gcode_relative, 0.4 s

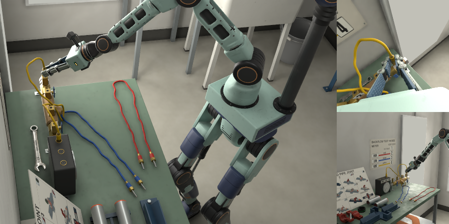R 564 -497 998, 57 -53 -62, -72 -69 -7, 15. Camera 1224 812 2307, -50 -49 -71, -78 61 13

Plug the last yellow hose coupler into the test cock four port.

G91 G1 X0.0 Y-0.4 Z-2.4 A0.0 B0.0 C0.0 S0.1
